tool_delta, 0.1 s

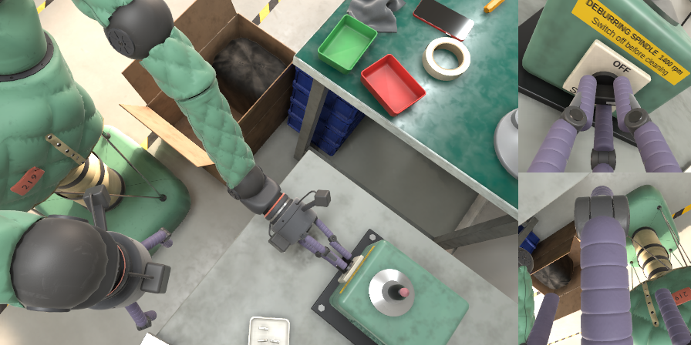R -167 585 24, 0 100 0, -63 0 -78, 102. L 161 799 62, 77 13 -62, -20 -88 -42, 18. Camera 1659, 0 96 29, 100 0 0

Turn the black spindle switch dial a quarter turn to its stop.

R500500500500500500500 L497500500498496546482
